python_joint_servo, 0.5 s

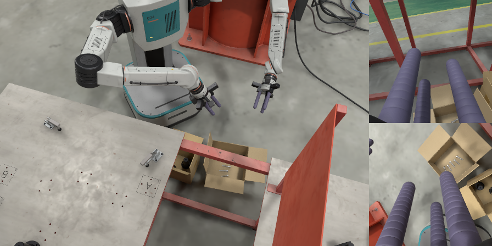R joints 110 33 70 111 73 56 15, 603 36 729, 32 40 -86, 78 -63 0, 40. L joints 112 64 28 102 74 -41 37, 670 269 654, 66 -73 -18, -73 -68 9, 41. Torso joints 465. Camera 1262 -430 1989, -45 21 -87, 45 89 -1
right.servo_j([1.919, 0.582, 1.226, 1.936, 1.267, 0.980, 0.254])
right.gripper.move(0.040)
left.servo_j([1.962, 1.115, 0.485, 1.772, 1.294, -0.723, 0.645])
left.gripper.move(0.041)
torso.move(0.465)

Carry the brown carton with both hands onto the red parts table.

right.servo_j([1.777, 0.341, 1.175, 1.792, 1.195, 0.940, 0.335])
left.servo_j([1.604, 1.051, 0.583, 1.523, 1.371, -1.102, 0.831])
